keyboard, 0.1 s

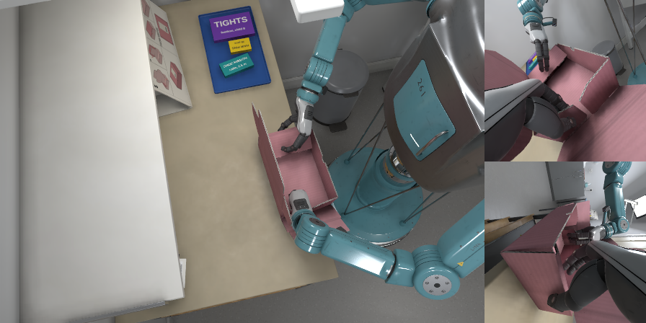R 105 1072 478, -62 75 -22, 20 -11 -97, 51, tips 15 14 125, 20 80 125, 4 80 125. L 136 1096 261, -2 100 1, 18 1 -98, 0, tips 18 -41 123, 21 -52 125, 4 -52 123. Base. Camera 1135, -2 94 35, 100 2 0

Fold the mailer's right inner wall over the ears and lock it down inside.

R> f4 j1 x10 thumb 0 4 0 index 0 -2 0 middle 0 1 0
